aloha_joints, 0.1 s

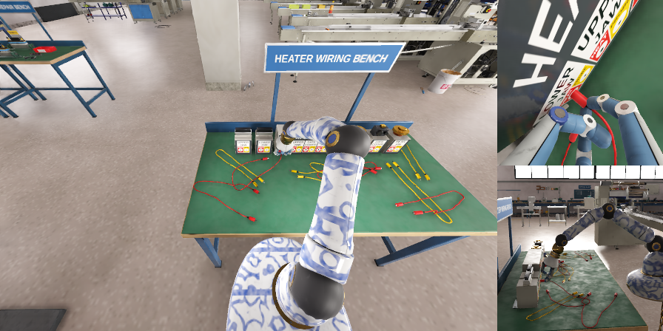R joints 23 51 31 82 -43 31 -155, 711 -37 52, 43 -1 -90, -90 -2 -43, 26, tips 0 27 100, 7 15 144, -10 16 145. Torso joints 539. Base. Head 0 49. Camera 16 151 711, 66 0 -75, 0 -100 0
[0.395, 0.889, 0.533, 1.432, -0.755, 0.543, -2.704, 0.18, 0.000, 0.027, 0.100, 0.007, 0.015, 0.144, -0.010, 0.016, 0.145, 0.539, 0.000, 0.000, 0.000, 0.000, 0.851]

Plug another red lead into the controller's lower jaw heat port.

[0.390, 0.888, 0.523, 1.441, -0.764, 0.517, -2.690, 0.05, 0.000, 0.027, 0.100, -0.003, 0.001, 0.137, 0.000, 0.004, 0.138, 0.539, 0.000, 0.000, 0.000, 0.001, 0.851]
